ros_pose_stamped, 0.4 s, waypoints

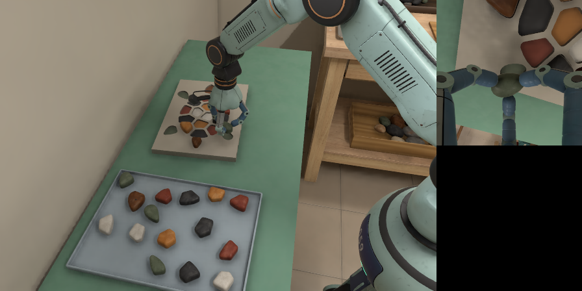R 458 -343 58, 0 1 -100, -20 -98 -1, 31, tips 0 -24 132, 20 11 133, -20 11 132. Base. Camera 381 474 765, 9 -72 -69, -99 -11 -1
pose: {position: {x: 0.4580, y: -0.3433, z: 0.0584}, orientation: {x: -0.995, y: 0.100, z: 0.002, w: 0.004}}
gripper: {position: 0.0307}
thumb: {thumb_x: 0.0000, thumb_y: -0.0242, thumb_z: 0.1322}
index: {index_x: 0.0200, index_y: 0.0110, index_z: 0.1326}
middle: {middle_x: -0.0201, middle_y: 0.0112, middle_z: 0.1325}
base: {forward: 0.0000, left: 0.0000, turn_left: 0.000}

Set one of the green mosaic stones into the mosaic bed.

pose: {position: {x: 0.4571, y: -0.3521, z: 0.0515}, orientation: {x: -0.995, y: 0.100, z: 0.001, w: 0.000}}
gripper: {position: 0.0158}
thumb: {thumb_x: 0.0000, thumb_y: -0.0210, thumb_z: 0.1304}
index: {index_x: 0.0132, index_y: 0.0079, index_z: 0.1286}
middle: {middle_x: -0.0141, middle_y: 0.0072, middle_z: 0.1295}
